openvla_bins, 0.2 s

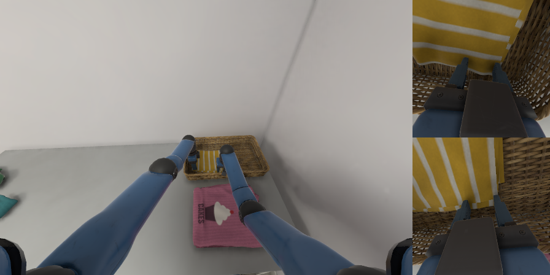R 110 214 917, -1 63 78, 100 -3 4, 52. L -77 185 948, 11 74 67, 3 67 -74, 54. Base. Head 0 42. Camera 1600, 0 -74 -67

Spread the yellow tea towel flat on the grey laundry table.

128 128 128 128 128 128 141 128 128 128 128 128 128 147 128 128 128 128 128
